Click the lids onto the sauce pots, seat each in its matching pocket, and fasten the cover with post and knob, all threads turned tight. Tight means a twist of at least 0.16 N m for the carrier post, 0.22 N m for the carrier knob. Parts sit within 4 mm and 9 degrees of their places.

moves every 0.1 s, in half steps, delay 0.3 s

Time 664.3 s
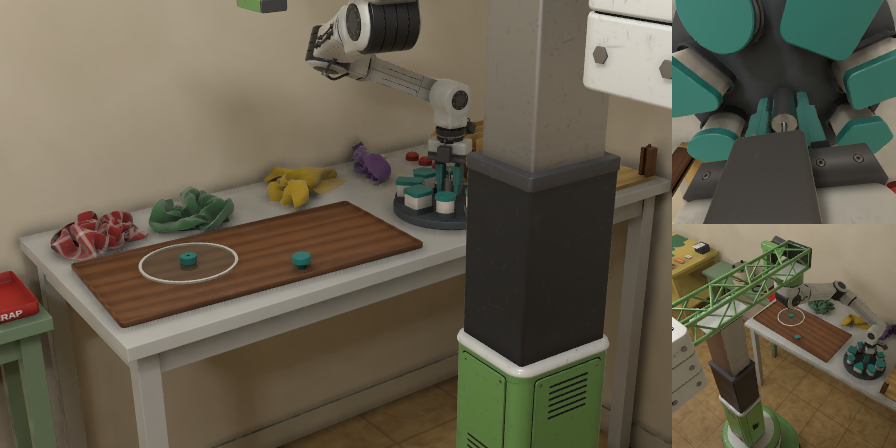C521 R563687784500600500409500542031e495593754

R500500498500390500500e497512494
R502500500500390502500
R500498500500390502500
R500500500500390500500e495518490
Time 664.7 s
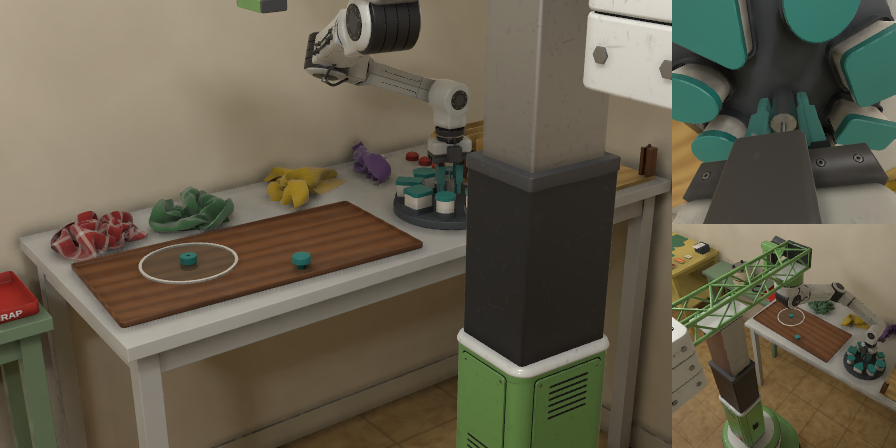C521 R563687784500600500405500469031e493597753

R500500500500388500500
R500500500500388500500
R502500498500390500500e497520490
R500498500500390500500
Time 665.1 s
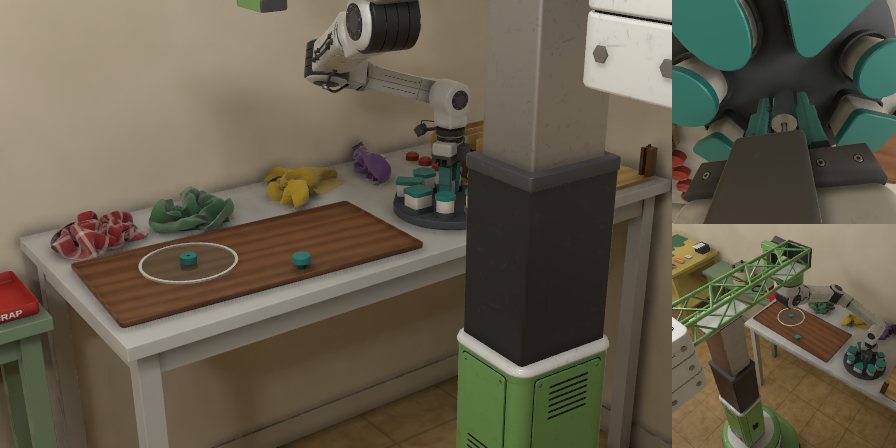C521 R563687784500600500456500410031e493600751

R500498500500390500500
R498500500500390502500e499520490
R500500500500390502500
R502500500500390500500e501520488
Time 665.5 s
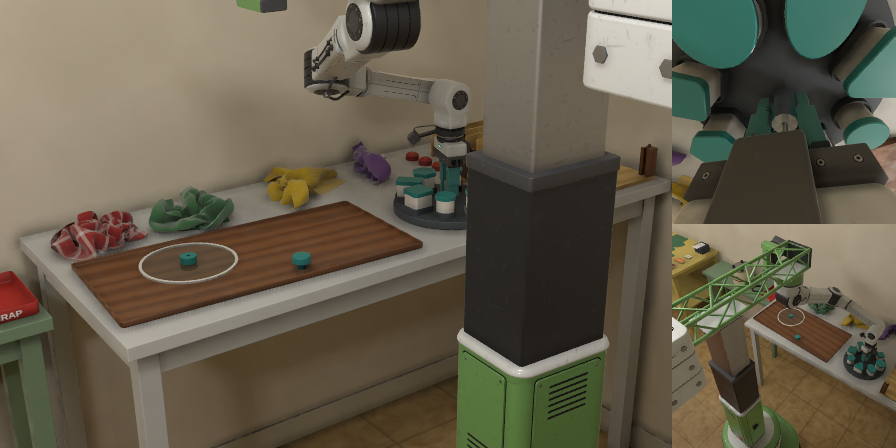C521 R563687784500600500534500406031e492604749

R500500498500388500500
R500498500500388500500
R502500498500390500500e503526484
R500500500500390500500
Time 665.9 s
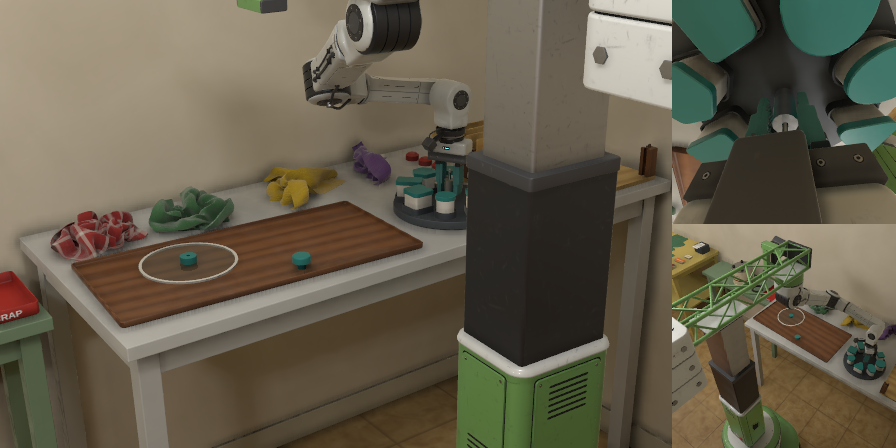C521 R563687784500600500591500459031e492609746

R500500500500390500500
R500500500500390500500e505528484
R500500500500390500500
R500498500500390500500
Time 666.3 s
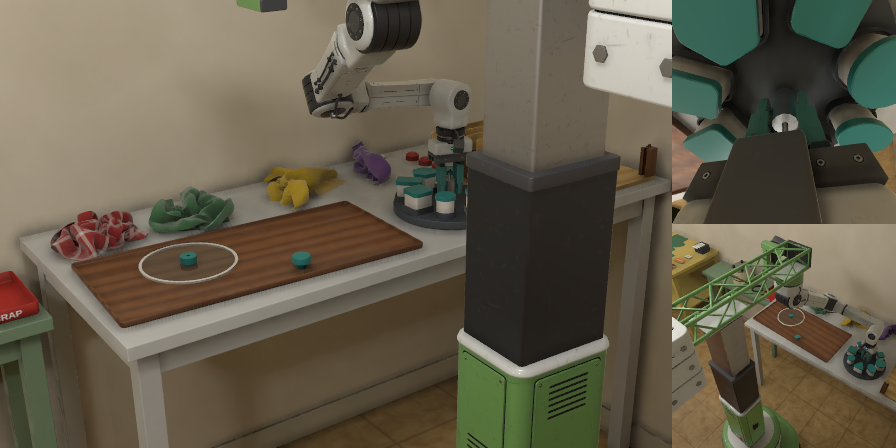C521 R563687784500600500593500538031e493614743

R500498498500390500500e508528479
R500500500500412502483
R500500500500454502500
R500500500500486500500
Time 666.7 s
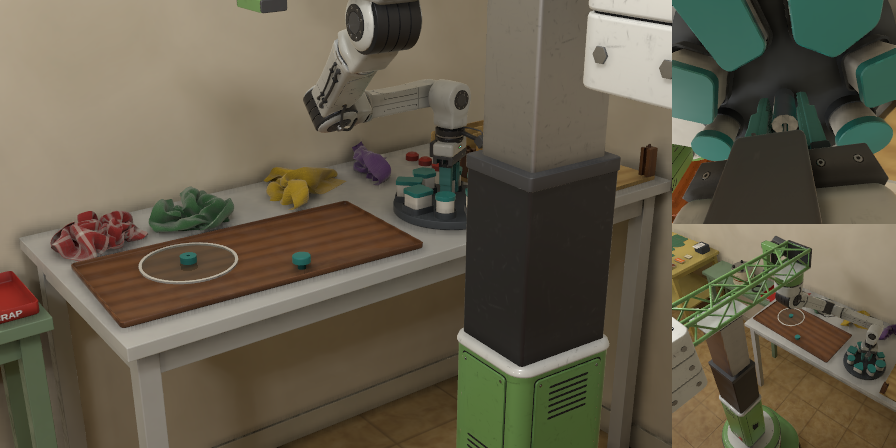C521 R563687784500600500537500593031e494621738

hold
hold
hold
R500500500500524500500
